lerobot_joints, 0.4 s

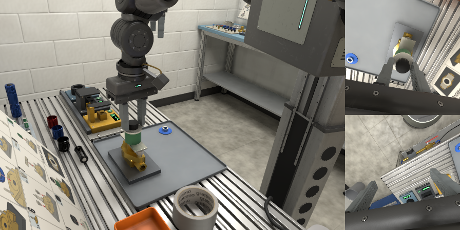R joints -38 139 36 130 -56 20 167, 412 -330 1129, 0 0 -100, 0 100 0, 110. L joints 102 7 -120 82 -64 16 98, 570 95 994, 0 0 -100, 92 38 0, 35. Torso joints 817. Base. Camera 656 652 1325, -28 -83 -48, -96 29 6
{"right_j1.pos": -37.8, "right_j2.pos": 138.9, "right_j3.pos": 36.5, "right_j4.pos": 130.1, "right_j5.pos": -56.2, "right_j6.pos": 19.7, "right_j7.pos": 166.9, "right_grip.pos": 100, "left_j1.pos": 102.3, "left_j2.pos": 6.7, "left_j3.pos": -119.6, "left_j4.pos": 82.2, "left_j5.pos": -63.7, "left_j6.pos": 16.0, "left_j7.pos": 98.5, "left_grip.pos": 32, "t1.pos": 816.9, "forward.pos": 0.0, "left.pos": 0.0, "turn_left.pos": 0.0}

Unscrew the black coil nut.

{"right_j1.pos": -37.9, "right_j2.pos": 138.9, "right_j3.pos": 36.5, "right_j4.pos": 130.1, "right_j5.pos": -56.2, "right_j6.pos": 19.6, "right_j7.pos": 167.0, "right_grip.pos": 100, "left_j1.pos": 106.3, "left_j2.pos": 4.4, "left_j3.pos": -128.1, "left_j4.pos": 83.8, "left_j5.pos": -55.1, "left_j6.pos": 20.0, "left_j7.pos": 48.9, "left_grip.pos": 32, "t1.pos": 817.5, "forward.pos": 0.2, "left.pos": 0.0, "turn_left.pos": 0.0}
